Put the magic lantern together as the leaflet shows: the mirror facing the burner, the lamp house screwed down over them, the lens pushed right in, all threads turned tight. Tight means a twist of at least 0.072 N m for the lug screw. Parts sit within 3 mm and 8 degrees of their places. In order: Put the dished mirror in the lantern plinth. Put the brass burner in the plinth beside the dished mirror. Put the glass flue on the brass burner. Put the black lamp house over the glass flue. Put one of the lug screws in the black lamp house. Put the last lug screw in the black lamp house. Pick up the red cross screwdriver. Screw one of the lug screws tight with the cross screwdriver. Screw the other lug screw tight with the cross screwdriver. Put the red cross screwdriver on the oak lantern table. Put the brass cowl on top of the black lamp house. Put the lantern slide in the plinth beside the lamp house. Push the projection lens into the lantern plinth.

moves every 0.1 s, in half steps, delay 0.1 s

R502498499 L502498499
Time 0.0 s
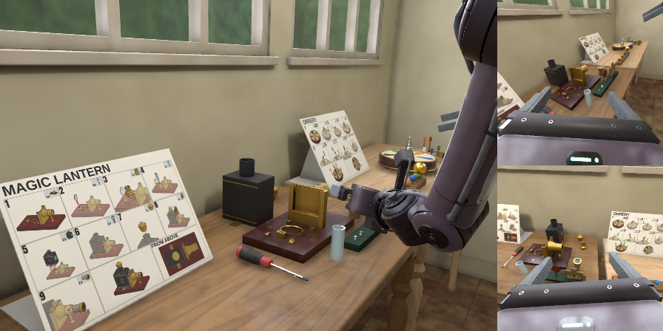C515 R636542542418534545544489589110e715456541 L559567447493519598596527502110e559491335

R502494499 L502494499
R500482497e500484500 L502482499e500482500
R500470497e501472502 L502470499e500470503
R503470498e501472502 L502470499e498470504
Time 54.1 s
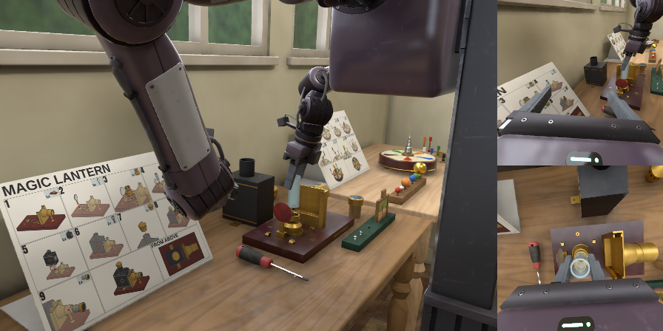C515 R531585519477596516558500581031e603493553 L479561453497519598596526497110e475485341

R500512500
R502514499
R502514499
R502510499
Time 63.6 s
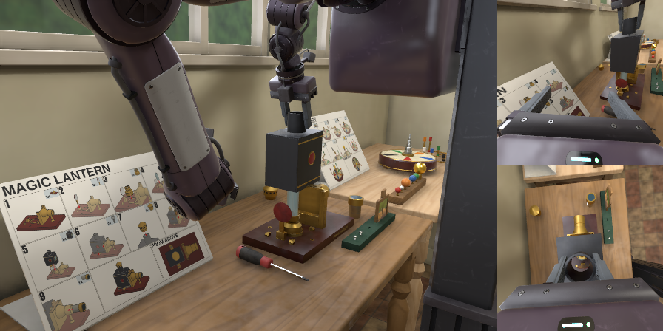C515 R534544520521593530581500441048e559432539 L479561453497519598596526498110e475485342

hold
hold
hold
hold
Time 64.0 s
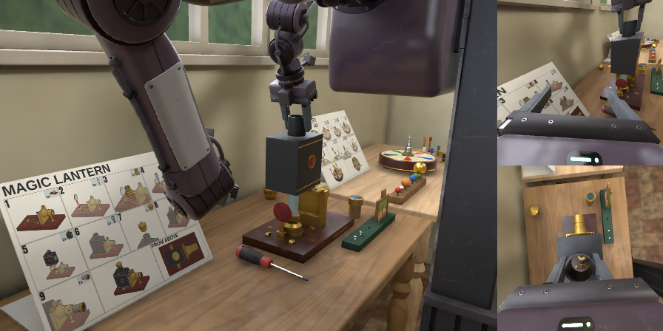C515 R534545520521593530581500441048e559433539 L480561453497519598596526497110e475485342

R502508499498500501500
R502520499497500502500
R503536500
R503548500
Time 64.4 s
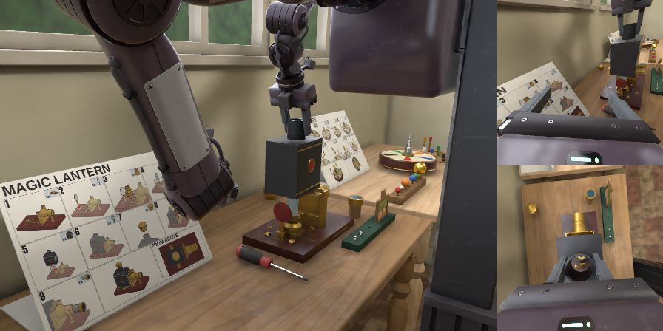C515 R533548520520594528581500441048e559434539 L479561453497519598596526497110e475485342

R504554499
R503554498
R503554498
R503554500e487556512
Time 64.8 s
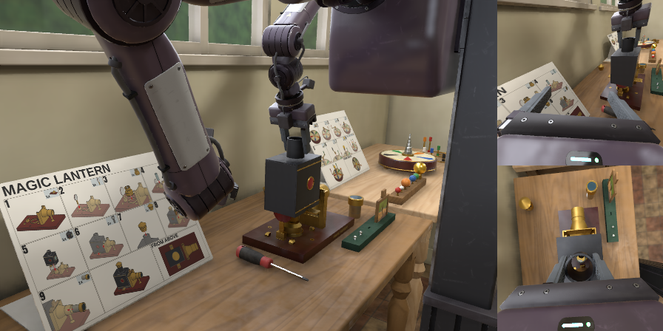C515 R534561519520594529581500441048e553443540 L479561453497519598596526497110e475485342

R503554500
R503552500e491556509
R503540500e501552512
R503528498
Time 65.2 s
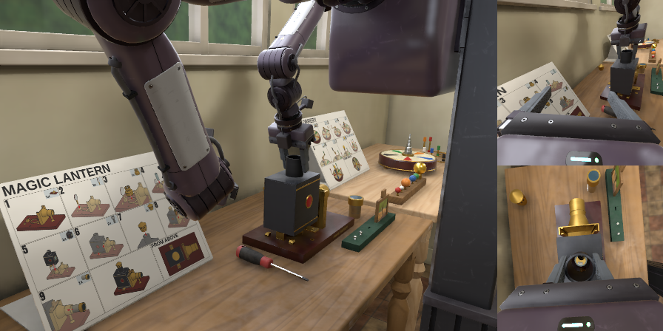C515 R534575520521594528581500441048e550458542 L479561453497519598596526497110e475485342

R503516498
R504508499
R503502500
hold
